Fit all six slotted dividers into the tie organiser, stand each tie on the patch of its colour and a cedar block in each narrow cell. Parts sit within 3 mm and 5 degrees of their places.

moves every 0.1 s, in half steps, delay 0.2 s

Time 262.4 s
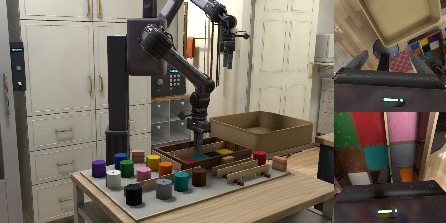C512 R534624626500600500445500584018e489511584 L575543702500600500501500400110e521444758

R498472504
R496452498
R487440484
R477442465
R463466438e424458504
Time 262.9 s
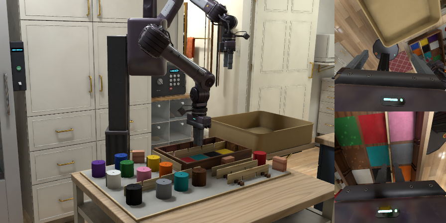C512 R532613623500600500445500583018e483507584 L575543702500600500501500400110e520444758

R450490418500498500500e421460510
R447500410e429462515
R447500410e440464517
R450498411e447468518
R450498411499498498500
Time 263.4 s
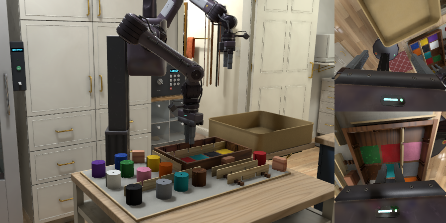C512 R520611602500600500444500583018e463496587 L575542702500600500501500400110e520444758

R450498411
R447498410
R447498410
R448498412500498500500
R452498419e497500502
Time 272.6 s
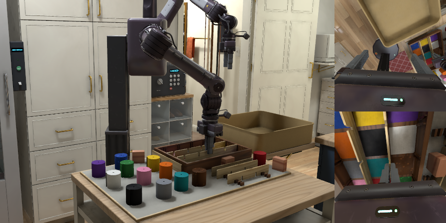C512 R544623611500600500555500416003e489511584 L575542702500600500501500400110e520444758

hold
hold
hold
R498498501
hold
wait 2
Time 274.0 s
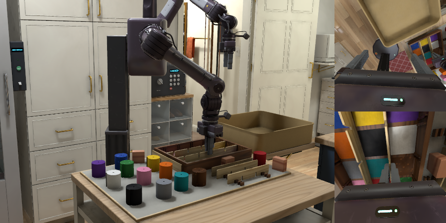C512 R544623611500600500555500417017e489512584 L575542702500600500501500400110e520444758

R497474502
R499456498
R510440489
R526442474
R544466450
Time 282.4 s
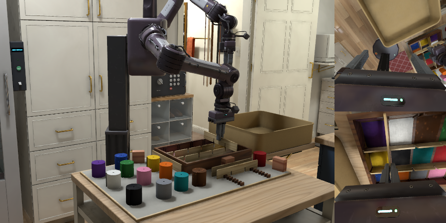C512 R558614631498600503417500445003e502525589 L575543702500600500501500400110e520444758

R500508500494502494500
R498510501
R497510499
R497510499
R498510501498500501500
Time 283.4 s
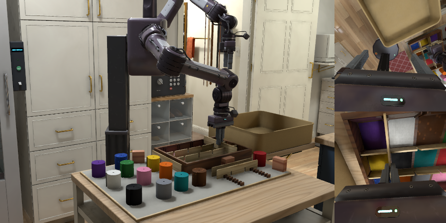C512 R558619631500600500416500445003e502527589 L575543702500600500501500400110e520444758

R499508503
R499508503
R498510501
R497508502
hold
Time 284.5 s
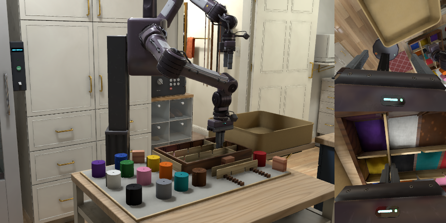C512 R558624631500600499416500445014e502529590 L575542702500600500501500400110e520444758

R497478502
R498458501
R498442489500512500500
R496436472500526500500
R496456450500542500500
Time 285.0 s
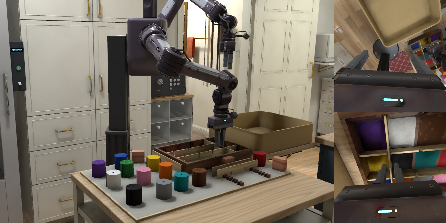C512 R558618630500600500416500446018e501525589 L575543702500600500501500400110e520444758

R496484431500556500500
R496498427500560500500
R496498431500560500500
R498498437500560500500
R496498438500562500500
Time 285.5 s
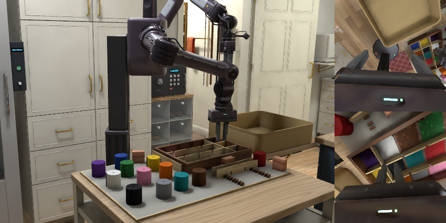C512 R557611612500600500400500497018e493516585 L575542702500600500501500400110e520444758

R496496438497560499500
R496498438497560499500
R494498435500560500500
R496498431500560500500
R495498434500556500500
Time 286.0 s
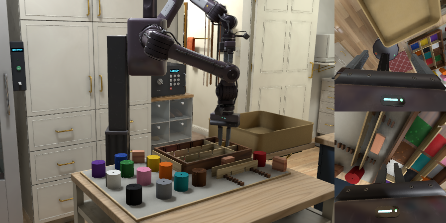C512 R557611596500600500412500548018e490511584 L575542702500600500501500400110e520444758

R494500439500548500500
R496504453498536501500
R498510468497524499500
R497508485499512498500
hold
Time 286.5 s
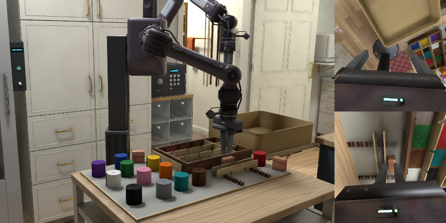C512 R556612579500600500442500582018e489511584 L575542702500600500501500400110e520444759

R497498502
R497498502500500500500
hold
R499498503
R512502500
R526508495
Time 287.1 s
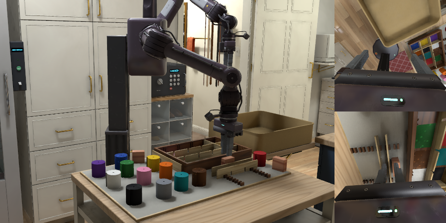C512 R556613577500600500445500584018e489511584 L575542702500600500501500400110e520444759

R540518491
R547528491
R534534494
R515536497
R502532499
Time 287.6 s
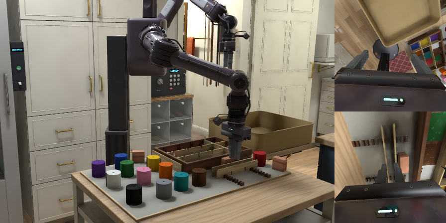C512 R566618575500600501445499584018e499523587 L575543702500600500501500400110e520444758

R497524502
R497512502
hold
hold
R498498504500500500482
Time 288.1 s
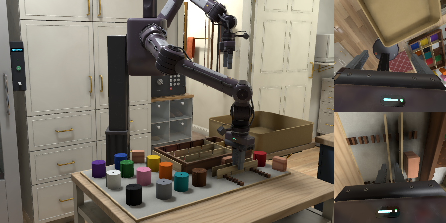C512 R567625575500600500445500584018e501526589 L575542702500600500501500400110e520444759

R497498502
hold
hold
hold
hold
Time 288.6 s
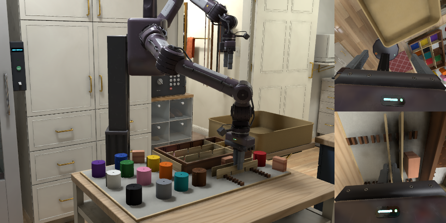C512 R567625575500600500445500584003e501526589 L575543702500600500501500400110e520444759

R498496504
R498480504
R497458502
R498434504
R494418509500498500500
R482430531500478500500
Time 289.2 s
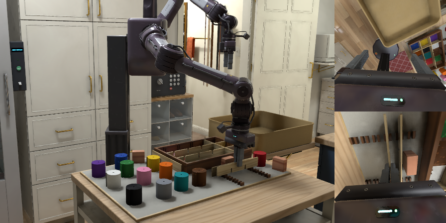C512 R567619575500600500445500584003e499522587 L575543702500600500501500400110e520444759

R469456556500454500500
R464480566500444500500
R465494563500442500500
R467500559501440502500
R470498557502440499500
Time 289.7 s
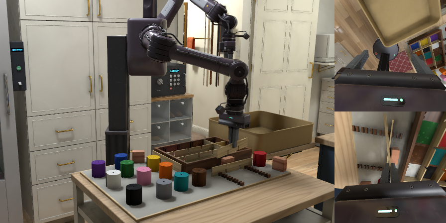C512 R561606587500600499420501560003e491512585 L575542702500600500501500400110e520444759

R469498556502442499500
R470498553500442500500
R470498553500442500500
R469498556500442500500
R469498558500440500500
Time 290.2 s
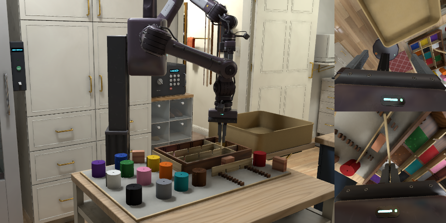C512 R553607602500600500400500506003e487507584 L575543702500600500501500400110e520444758

R468498561502442499500
R469504558503448501500
R472512552500456500500
R479520537500472500500
R487526520500486500500
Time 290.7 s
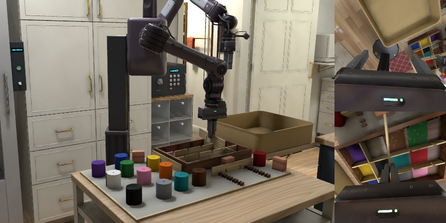C512 R545607617500600500411500454003e487507584 L575542702500600500501500400110e520444758

R493518507
R498506504
hold
hold
hold
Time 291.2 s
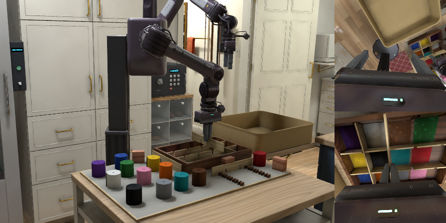C512 R543612621500600500416500445003e488510584 L575543702500600500501500400110e521444758

R497498502501500502500
R498500504504498502500
R499504503
R498508501503500501500
R498510501
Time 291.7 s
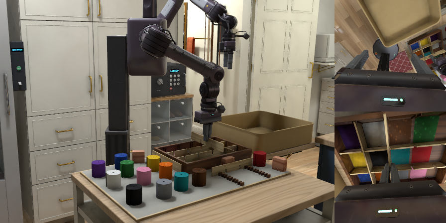C512 R543612621499600502417500445003e488510584 L575542702500600500501500400110e520444758

R499506498
R501502497
R500504500497500499500
R498506501493500497500
R498508501495500496500
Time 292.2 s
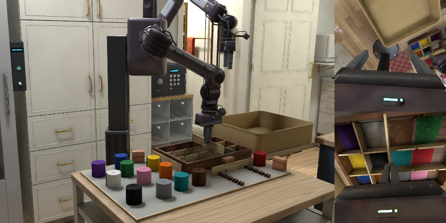C512 R543615621499600502417500445003e489511584 L575542702500600500501500400110e520444758

R498510501
R497512502
R497510502
R498508504
R498508504
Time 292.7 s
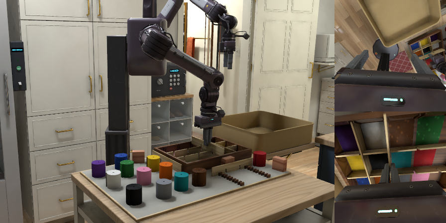C512 R543618621500600500417500445003e489513584 L575543702500600500501500400110e521444758

R498510504
R497510502
R497508502
R497508502
R497510502
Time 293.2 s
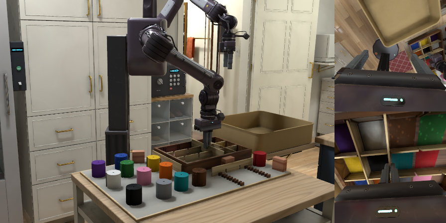C512 R543621621500600500417500445003e490514585 L575542702500600500501500400110e520444758

R498510501
R498508501
hold
hold
R498498504500500500515
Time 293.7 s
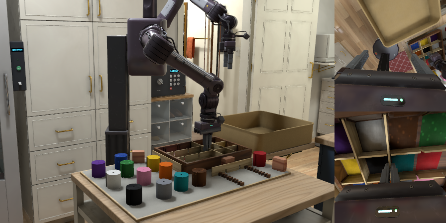C512 R543624621500600500417500445003e490516585 L575542702500600500501500400110e520444758

hold
hold
R498498501
hold
R498484501
R498464501
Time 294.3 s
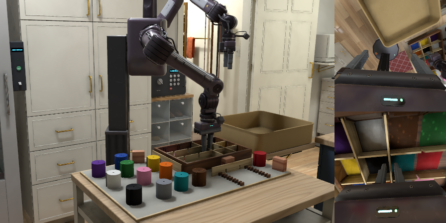C512 R543624621500600500417500445018e490516585 L575542702500600500501500400110e520444758

R504448500500510500500
R513438494500524500500
R529450486498538501500
R545478481498550501500
R551494476500558500500
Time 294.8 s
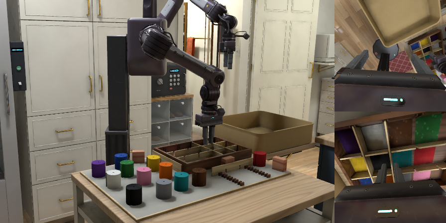C512 R545612620501600500410500456018e489511584 L575542702500600500501500400110e520444758

R549498476500560500500e528524506
R545498478500558500500
R542498480500558500500
R540500481500558500500
R542498480498558501500
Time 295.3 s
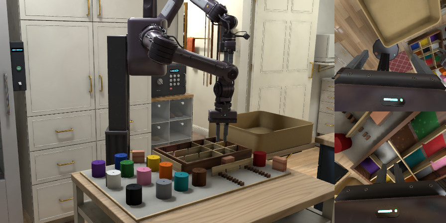C512 R559611613500600500400500510018e496518586 L575543702500600500501500400110e520444758

R544498479497560499500
R545498478499560498500
R545498478500556500500e540514514
R548498479500552500500e546506516
R542502480497544499500e541506516
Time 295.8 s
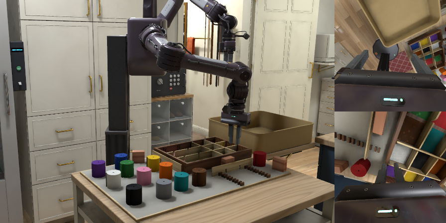C512 R572611606500600500422500562018e504524589 L575543702500600500501500400110e520444758

R529510486497532499500
R515510493500518500500
R503502498500508500500
R498498501
hold
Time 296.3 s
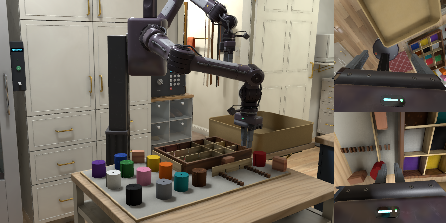C512 R581613602499600500445499584018e511525592 L575543702500600500501500400110e520444759

hold
R492500491
R485506474
R479512456
R473520444
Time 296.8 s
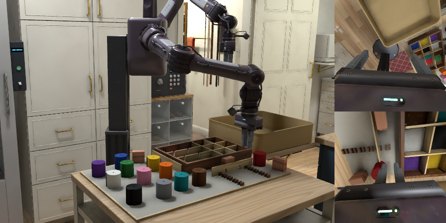C512 R580614599499600500445500584018e509525591 L575543702500600500501500400110e520444758

R476530451
R483538470499500498500
R492536488
R497530499
R498518504
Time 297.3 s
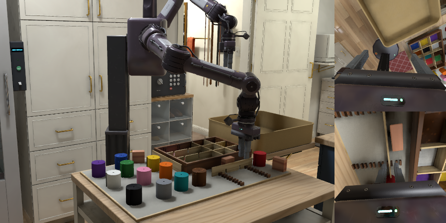C512 R575622588500600500445500584018e506526590 L575542702500600500501500400110e520444759

hold
hold
hold
R498498501500500500482
hold
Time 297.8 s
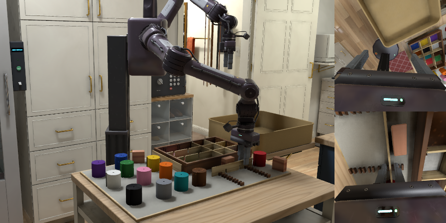C512 R575625588500600500445500584018e507527591 L575542702500600500501500400110e520444759

hold
hold
hold
hold
R497496502
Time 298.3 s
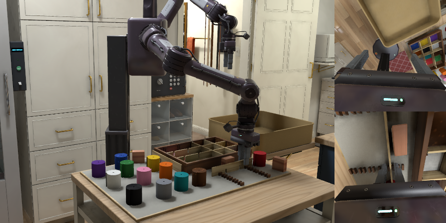C512 R575625588500600500445500584003e507527591 L575543702500600500501500400110e520444759

R497482502
R497460502
R497436502
R496414505500498500500
R471424518500482500500
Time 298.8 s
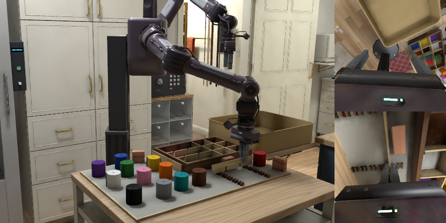C512 R575620588500600500445500584003e505524589 L575543702500600500501500400110e520444759

R438456540500458500500
R419482552500444500500
R419494552503440501500
R423498547503438501500
R431500544500438500500
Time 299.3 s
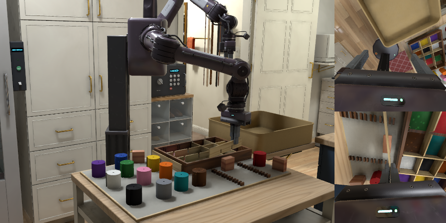C512 R562606597501600499421501561003e492512585 L575542702500600500501500400110e520444759

R434500545500438500500
R434498542501438502500
R432496542500438500500
R431498544502438499500
R428498547502440499500e473476506
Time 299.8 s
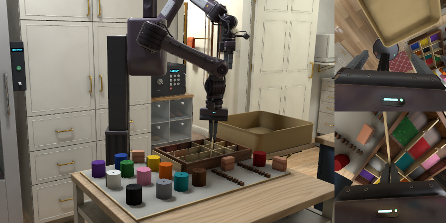C512 R543607609500600500400500505003e482501584 L575543702500600500501500400110e521444758

R425498546500442500500e473476506
R433502543500450500500
R441510538500460500500
R460518526500474500500
R480526513500488500500
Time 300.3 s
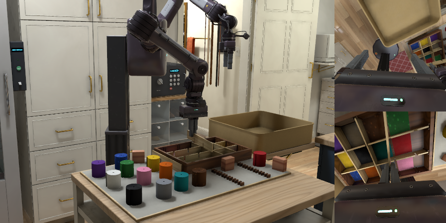C512 R523608622500600500413500450003e475494585 L575542702500600500501500400110e520444758

R492524505501496502500
hold
hold
R497498502499500498500
hold
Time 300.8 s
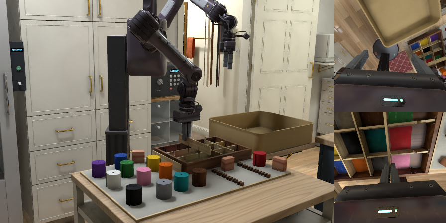C512 R520612623499600500416500445003e477495585 L575543702500600500501500400110e520444758

hold
R498500501499500498500
R500502500496500498500
R498504501496498498500
R498506501496498498500
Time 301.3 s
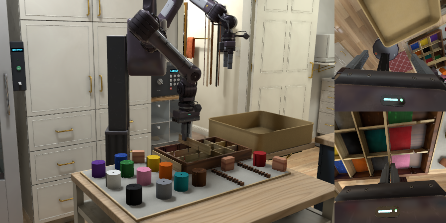C512 R520612623501600499416500445003e477495585 L575542702500600500501500400110e520444758

R497508502
R497506502
R496504505
R496502505503500501500
R498504504504500502500
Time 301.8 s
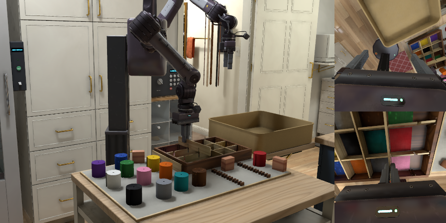C512 R520614623502600497417500445003e478497585 L575542702500600500501500400110e520444758

R498506501504502502500
R498508501
R497510502
R498510501
R498510501
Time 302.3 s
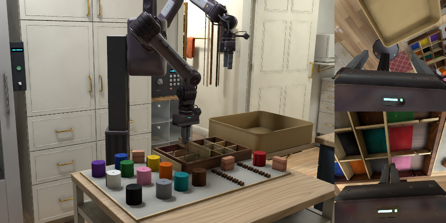C512 R520617623500600500416500445003e479498585 L575542702500600500501500400110e520444758

R498510501
R498510501
R500508500
R498508501500500500500
R497510502
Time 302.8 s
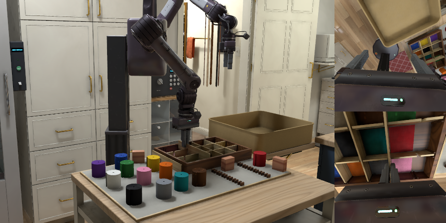C512 R520620623500600500416500445003e480500584 L575542702500600500501500400110e520444758

R498510501
R498510501
R497508502
R497504502
hold
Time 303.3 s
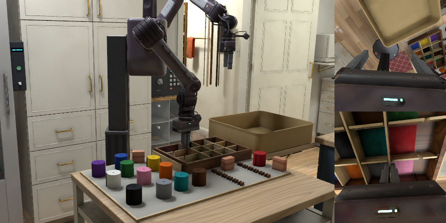C512 R520623623500600500416500445003e481502584 L575542702500600500501500400110e520444758

hold
R498498501500500500514
hold
hold
hold
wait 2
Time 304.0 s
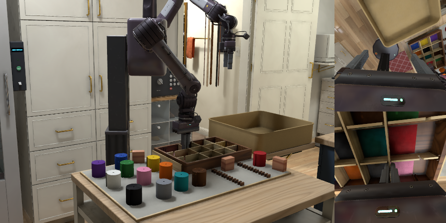C512 R520623623500600500416500445010e481502584 L575542702500600500501500400110e520444758

R499494503
R499478503
R497458502500502500500
R487444501500514500500
R477440501500528500500
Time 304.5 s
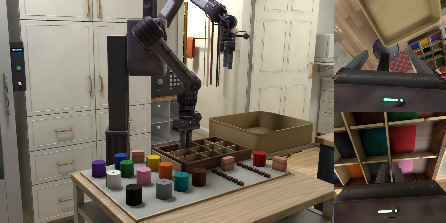C512 R520617623500600500415500447017e479499584 L575543702500600500501500400110e520444758

R461462499500542500500
R450486499500554500500
R447498499500558500500e472470511
R448498498500558500500
R450498496498558501500
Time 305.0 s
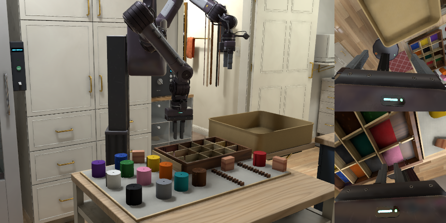C512 R510610622500600500401500485017e470486588 L575542702500600500501500400110e521444758

R451498498498558501500
R454498499500558500500
R454500499500558500500
R451500498500558500500
R450498499500556500500e473480517
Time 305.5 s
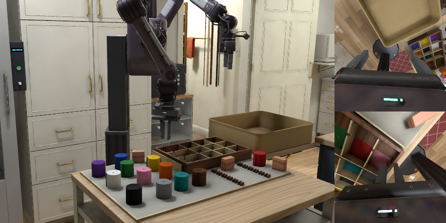C512 R495611621500600500411500546017e465478592 L575543702500600500501500400110e521444758

R448498498500552500500e441492524
R450498496500548500500e410508534
R457504499500540500500e426514529
R466512503500532500500e467512512
R479510501500520500500
